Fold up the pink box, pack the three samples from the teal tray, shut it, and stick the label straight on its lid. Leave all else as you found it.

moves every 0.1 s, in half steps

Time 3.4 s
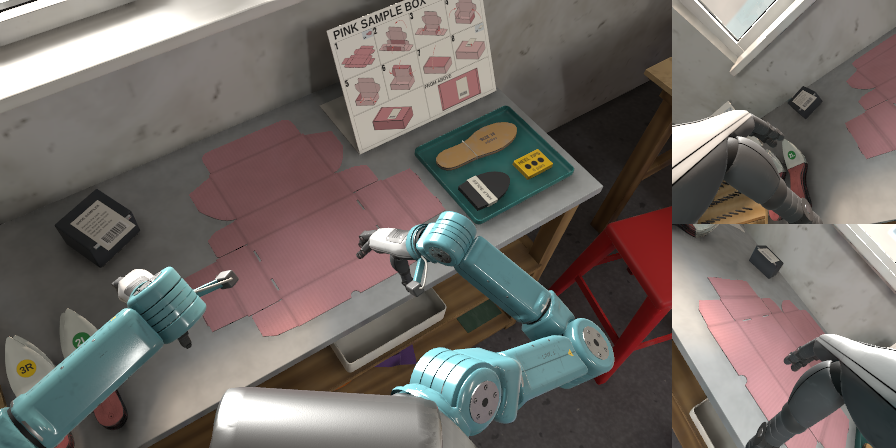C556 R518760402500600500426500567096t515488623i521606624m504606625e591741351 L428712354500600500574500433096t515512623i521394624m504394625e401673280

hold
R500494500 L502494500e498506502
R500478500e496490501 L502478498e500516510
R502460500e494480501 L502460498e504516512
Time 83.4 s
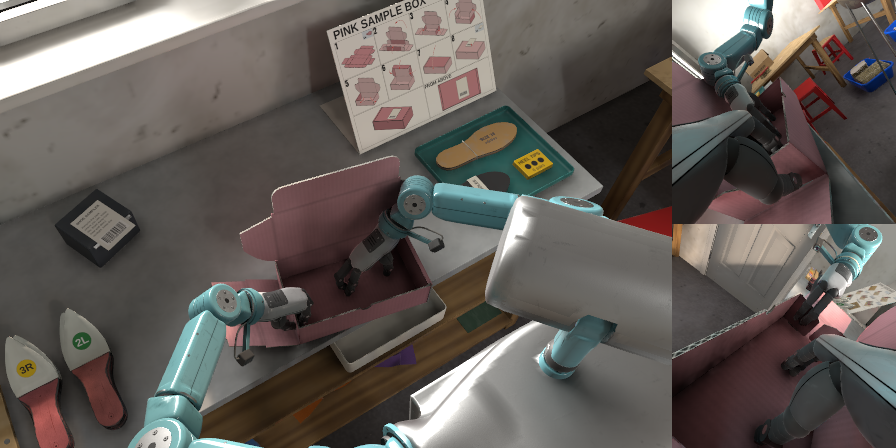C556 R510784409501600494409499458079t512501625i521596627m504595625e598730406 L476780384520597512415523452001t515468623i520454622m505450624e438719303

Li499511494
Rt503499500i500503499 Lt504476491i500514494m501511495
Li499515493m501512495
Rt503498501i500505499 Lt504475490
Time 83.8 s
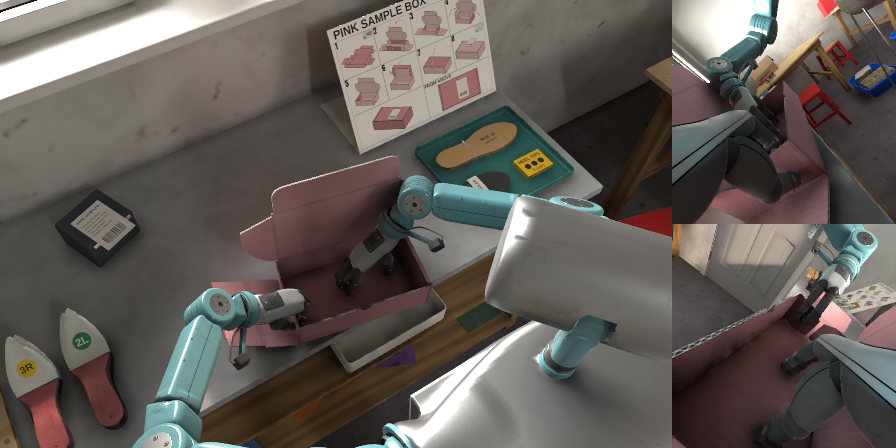C556 R510784410501600494409498458079t512501624i521595627m504595625e598730406 L476779384523596513416526453000t515467623i520455623m503452624e438720302

Rt503497500 Lt504474490
L502500502
Rt503499500
Rt503504501i500497501m500499501 L502502502495500507500e495488507
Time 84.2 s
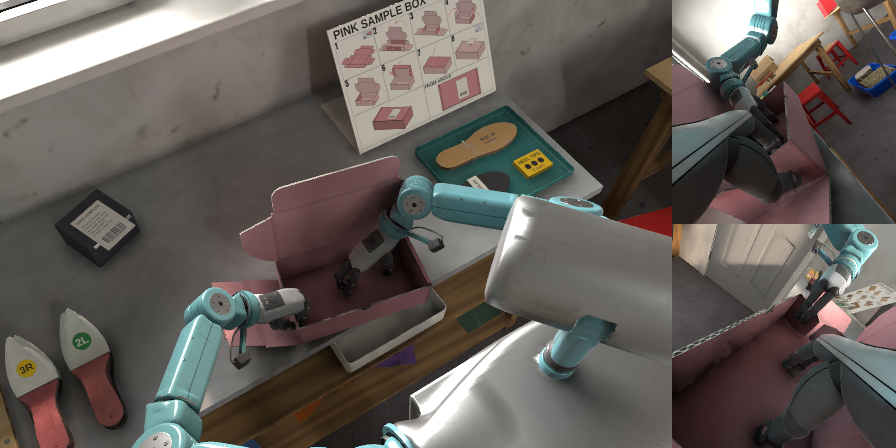C556 R510784409501600494409498458082t512501625i521600626m504595625e598730406 L476779384523597513416526453000t516467623i521456623m507452624e438720302

Rt503503501i500498501 L504506501489500518500
Rt503502501m500500501 L504512501486500527500
L506514501484500529500
Rt503505501i500499500m500498500 L506518501482500529500
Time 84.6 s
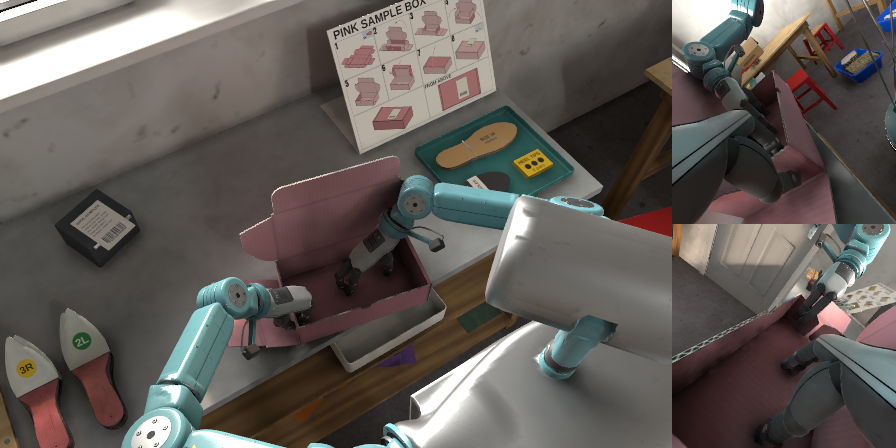C556 R511784410501600494409498458079t512502625i521596627m504596625e599731406 L476780385506600505413508451000t515467623i521456623m506453624e437715307

Rt503508500i500497500m500497500 L506520499480500527500t505473489i498512494m499511494
Rt503511500i500496500m500496500 L502522498485498523500
L499520496492498511500
Rt503508501i500503499 L499518496t503472488i498512493m501507496
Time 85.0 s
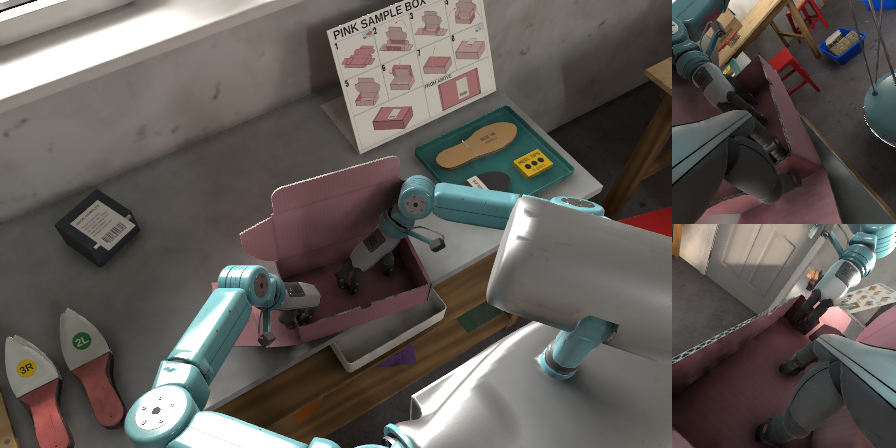C556 R511784410501600494409498458074t512503625i521589628m504595625e599731406 L476781385491600496414490451000t515469624i520458622m504454623e438712312

Rt503504501i500506499m500499501
Rt503501500i500508498
Rt503499500i500509498m500501500
Rt503498500i500507498
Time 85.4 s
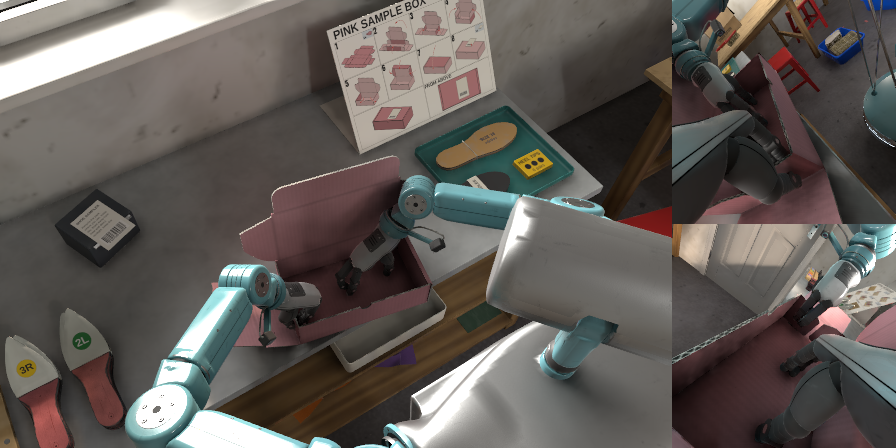C556 R511784410501600494409498458076t512502625i521593628m504594625e599731406 L476781385491599496414490451000t515469623i521458622m506455623e438712313

Rt503497500i500507498m500502500 L499518496498500500500
L499522496496500503500e503500506
Rt503497500 L497526494495500505500
Ri501506498 L497530494495500505500
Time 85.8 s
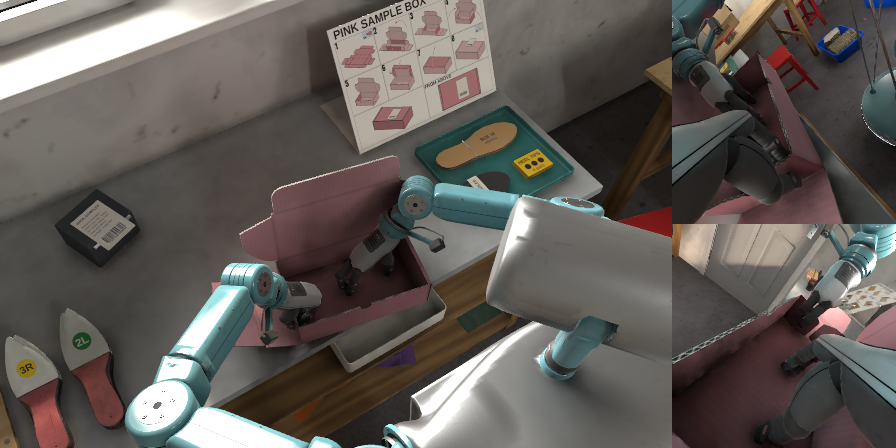C556 R511784409501600494409498458078t512502624i521595627m504594625e599731406 L476781385489599495414488451000t515469623i521458622m506455623e438710314

Rt503496500 L497534494495500505500
hold
hold
hold
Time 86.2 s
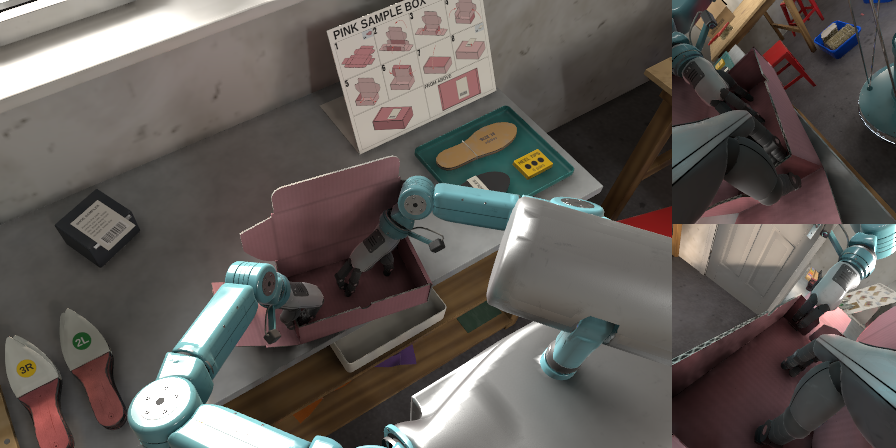C556 R511784409501600494409498458079t512502625i521596627m504594625e598731406 L476782385486599494414485451000t514469623i520459622m506456622e438710315

Rm500503500 L495518493502500488500
L493510493508500476500
L493502495514500471500
L493496495514500473500
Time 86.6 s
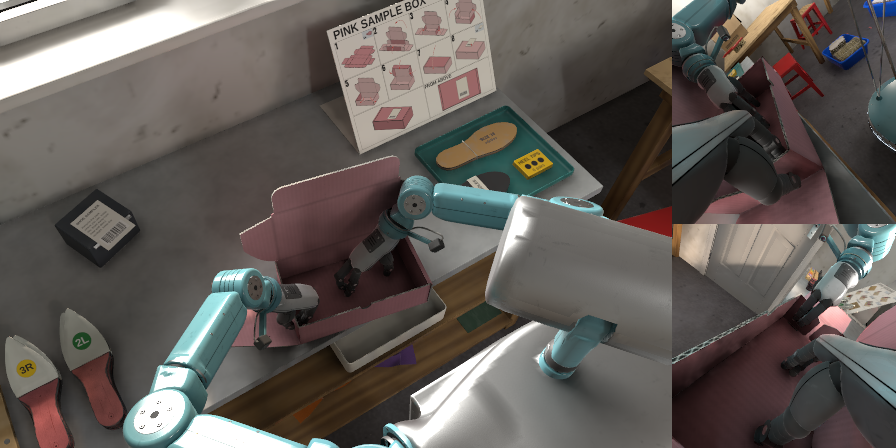C556 R510784409501600494409498458079t512501625i521596627m504595625e598731406 L476781385498600499413498451000t514469623i521458622m506455623e437713310

Rt503498500i500504499 L495496497509500482500
Rm500501501
hold
hold
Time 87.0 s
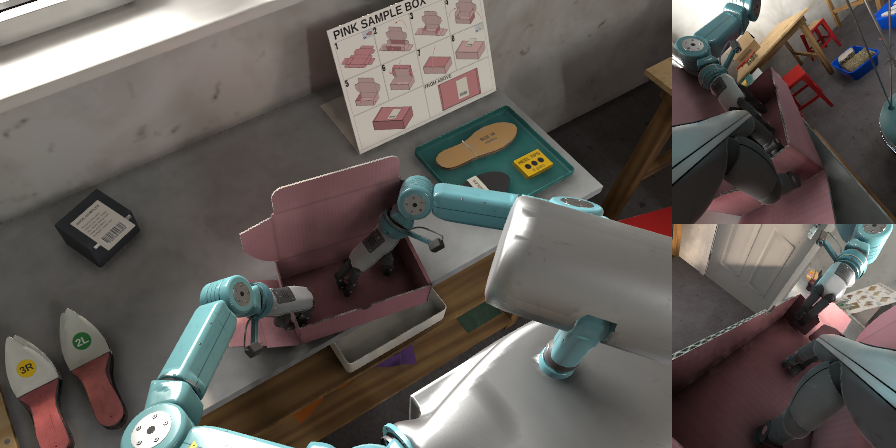C556 R510784409501600494409498458081t512501625i521599626m504595625e599731406 L476781384506600503413507451000t514468623i521457623m506454623e437715307

Rm500501500 L500508502495500509500
Rt503499500 L502514502491500518500t504473489i498514492m499508495
L504520501487500520500
L502524500487500518500
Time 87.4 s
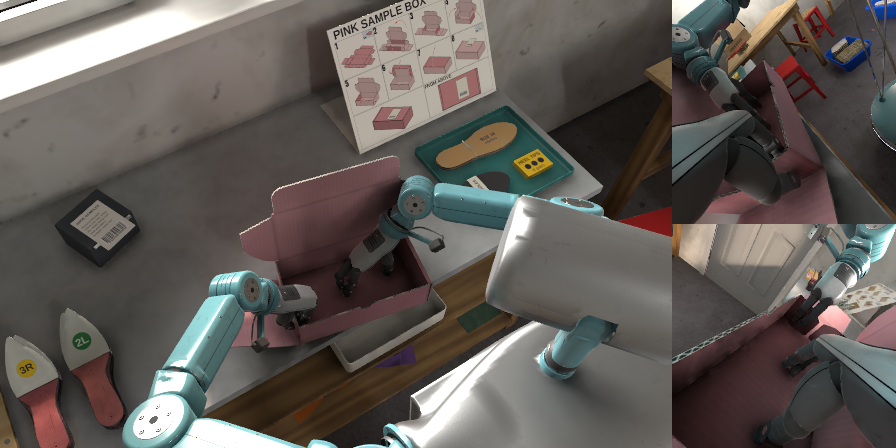C556 R511784409501600494409498458081t512501624i521599626m504595625e598731406 L476781385497600498413496451000t514468623i520458622m504455623e437713310

Rt503498500 L500524498492500513500
Rt503497500 Lt505472489i499512494m501506497
hold
hold
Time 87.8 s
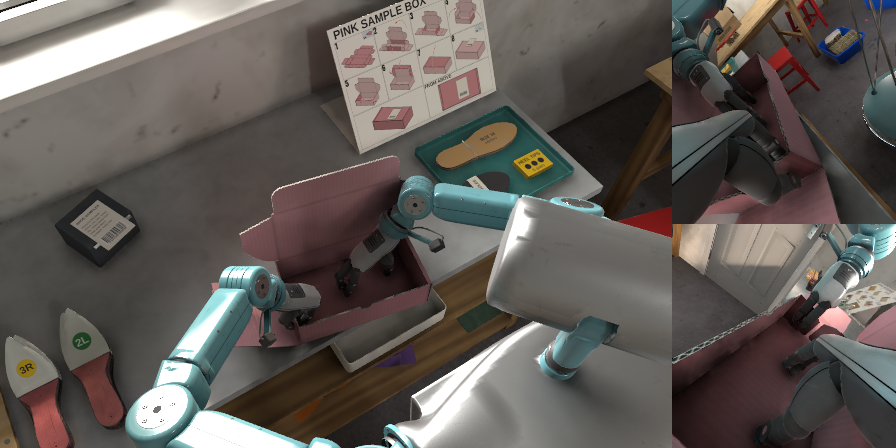C556 R511784409501600494409498458081t512501624i521599626m504595625e598731406 L476782385491599496414490451000t514469623i520458622m505455622e438712313

Rt503497500i500502499 L499524496496500503500
L499528496495500505500
L499530494495500505500
Rt503496500 L497532494495502505500
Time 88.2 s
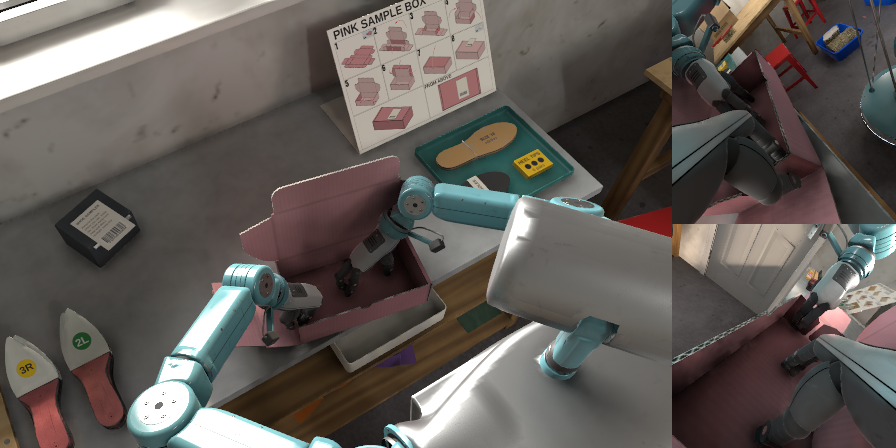C556 R511784409501600494409498458080t512501624i521597627m504595625e598731406 L476782385488599494414486451000t514469623i520458622m506455622e438711314

Rm500501500 L497532494
L497532492496500501500
L497530492
Rt503498500i500503499 Le502506500
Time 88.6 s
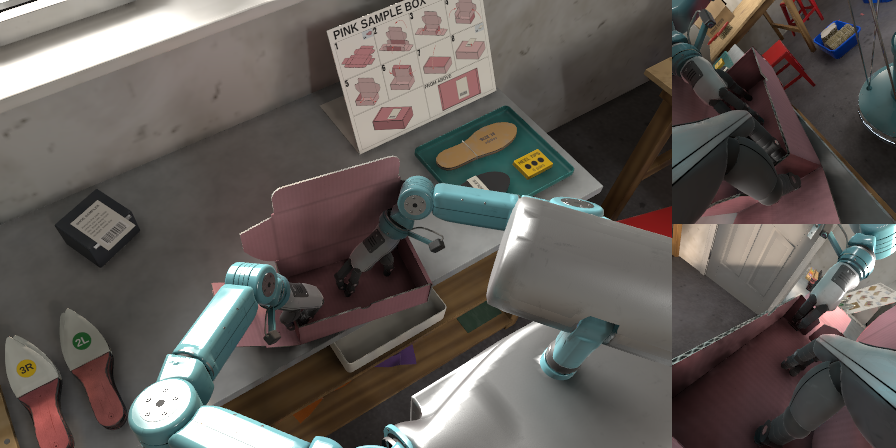C556 R511784409501600494409498458080t512501625i521597627m504595625e598731406 L476782385486599493414485451000t514469623i520458622m506456622e438711314

hold
hold
hold
L497518494504500487500
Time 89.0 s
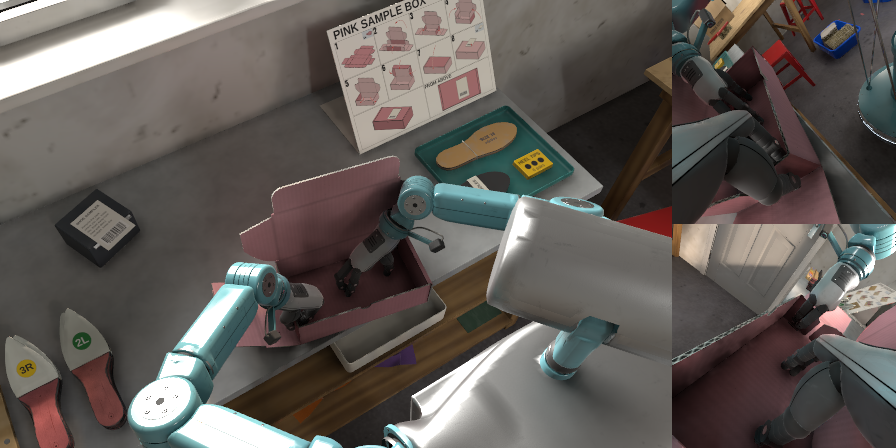C556 R511784409501600494409498458079t512501625i521596627m504596625e598731406 L476783385486599493414484451000t513469623i520458622m506456622e438710315

L495510495510500476500
Rt503497500i500505499 L493502495514500471500
L495496497514500473500
Rt503497500 L498496498509500482500
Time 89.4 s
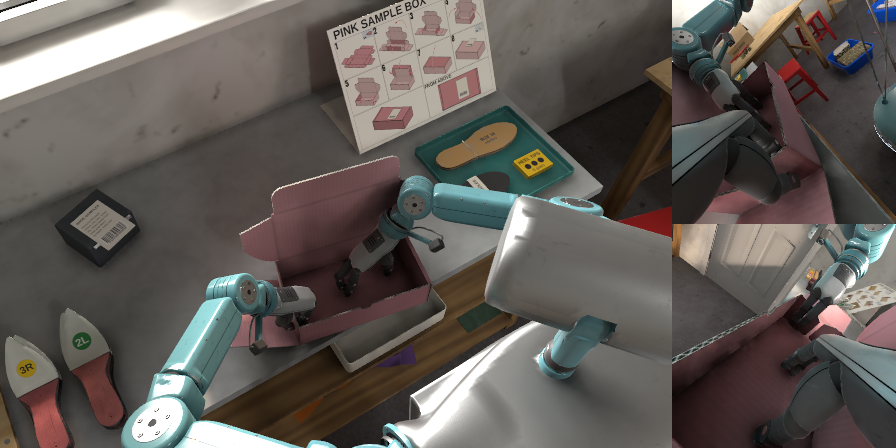C556 R510784409501600494409498458081t512501624i521598627m504595625e598731406 L476781384503600502413504451000t513468623i520457623m506454623e437714308

Li499514492m499508496
hold
hold
hold
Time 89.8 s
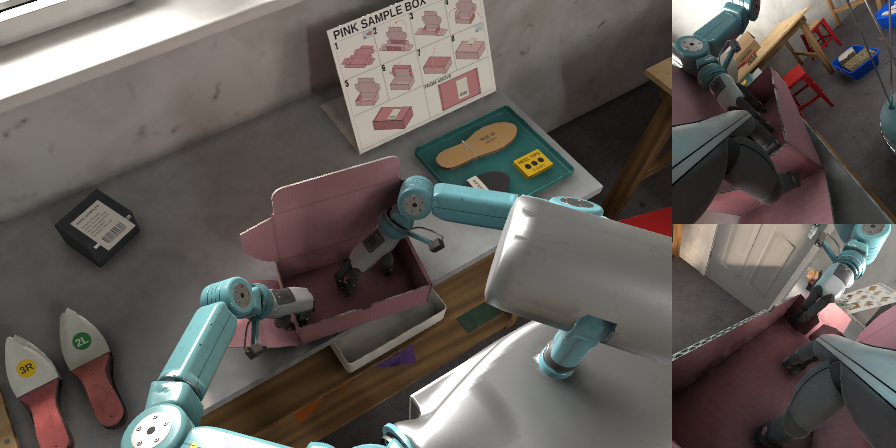C556 R510784409501600494409498458082t512501624i521600626m504595625e598731406 L476781384506600504413507451000t514468623i520457623m507454624e437715307

L500506500495500509500
L500514500491500518500
L502520502487500520500
L502524500487500518500
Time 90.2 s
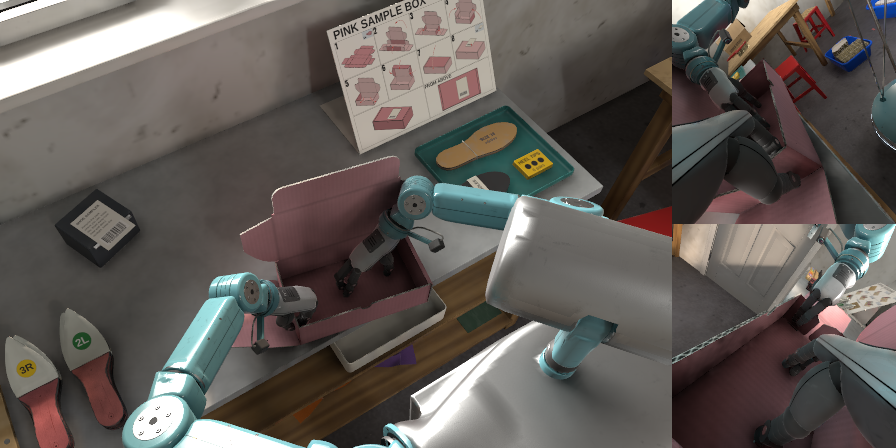C556 R511784409501600494409498458082t512501625i521600626m504595625e598730406 L476782384497600499413497450000t514468623i520457623m507455623e437713310

L500524498490500514500
Rt503498500 Li499513493m498506497
hold
hold
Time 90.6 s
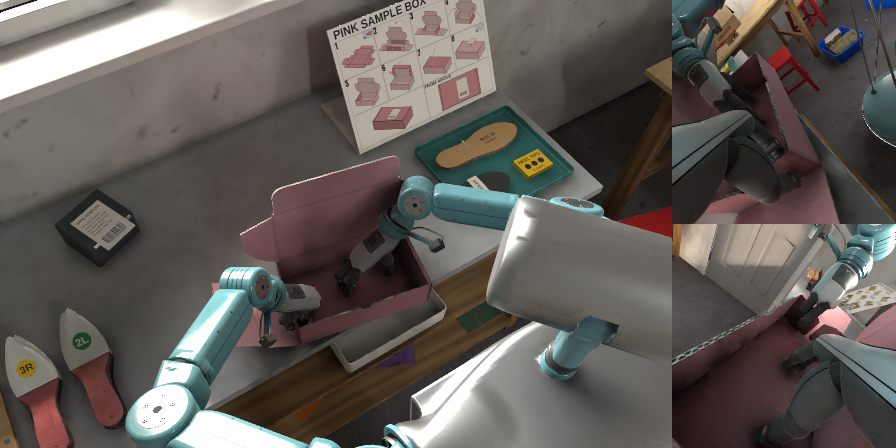C556 R511784409501600494409498458082t512501624i521600626m504596625e598731406 L476782384490599496414490451000t514468623i520457623m506455623e438712313

L499524496496500501500
L499528496494500503500
L499532494495500505500
Rt503497500 L499534494495500507500e504502510
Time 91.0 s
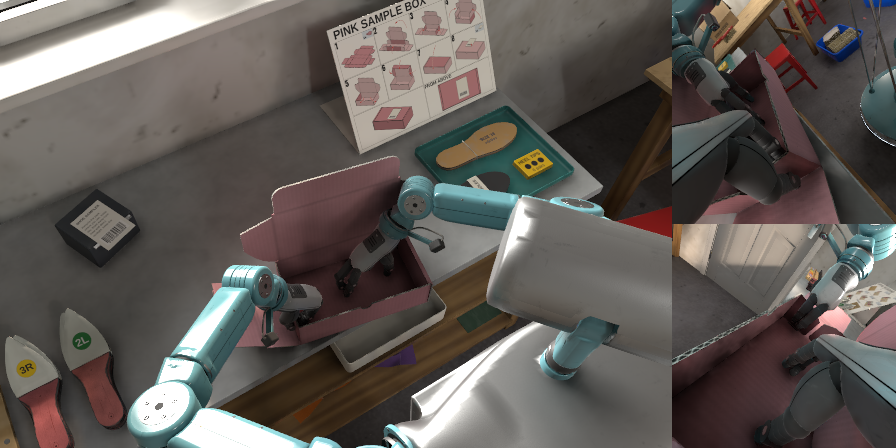C556 R511784409501600494409498458082t512501624i521600626m504596625e598731406 L476783384489599494414488451000t513468623i520458622m505455623e438711314

hold
hold
hold
L495522493501502492500
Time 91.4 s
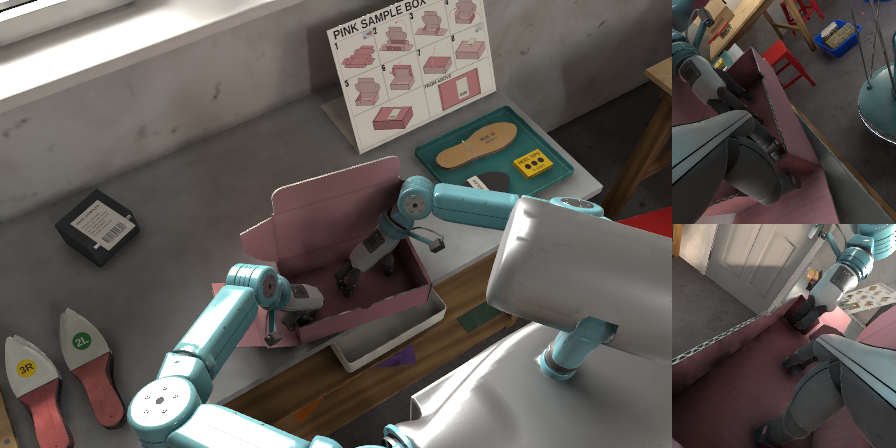C556 R511784409501600494409498458082t512501624i521600626m504596625e598731406 L476783384486599494414485451000t513469623i520458622m505455623e438710315

L495516493506502485500
L493510495509500480500
L495504495509500480500
L495500497509500480500
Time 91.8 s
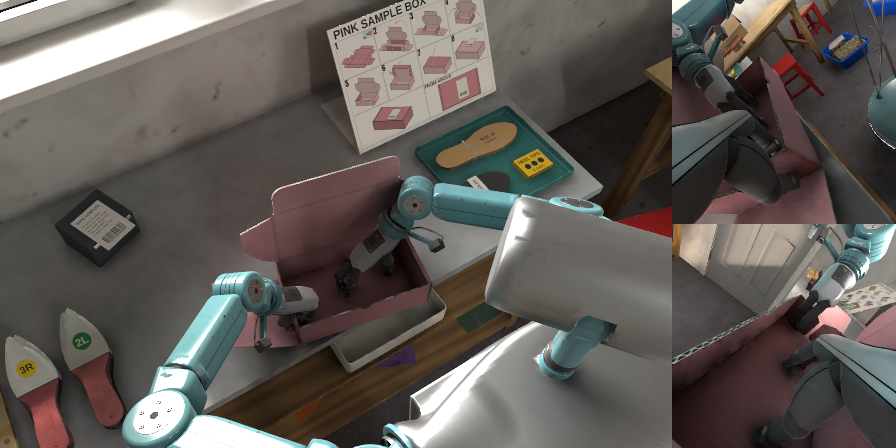C556 R511784409501600494409498458082t512501624i521600626m504595625e598731406 L476782384496600499413496451000t513468623i520457623m506455623e437713310

L496496499509500482500
L498496498506500487500t505473489i499514492m500508495
hold
hold
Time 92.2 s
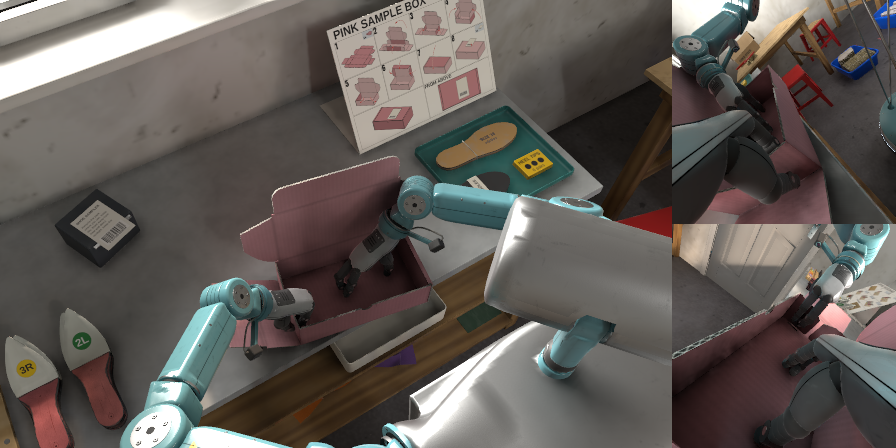C556 R510784409501600494409498458082t512501624i521600626m504595625e599731406 L476782384506600504413507451000t513468623i520456623m503454624e437715307

hold
L502506502495500509500
L504514501491500518500
Rt503498501 L504520501487500520500
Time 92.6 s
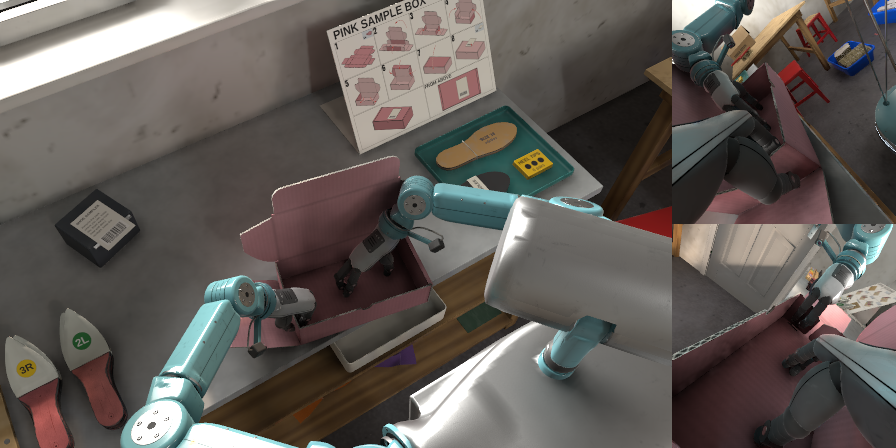C556 R510784409501600494409498458082t512501625i521600626m504595625e598731406 L476782384500600501413501451000t513468623i520457623m503455624e437714309

L502524500487500520500
Rt503499500i500500499 L500524498
Rt503503500i500498500m500499500 L497522496495500505500
Rt503509500i500494501m500496500 Lt505472489i499512493m502506497
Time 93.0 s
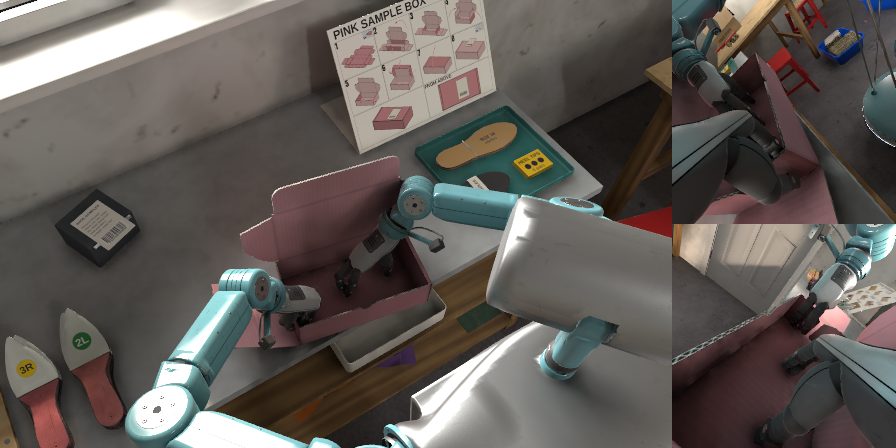C556 R511784409501600494409499458080t512501625i521597627m504596625e598731406 L476783384491600496413490451000t513469623i520458622m503455623e438712312

Rt504517500i500491501m500493500
Rt503514501i500496501m500494501
Rt503508501i500502499m500498501
Rt503504501i500507499m500501501
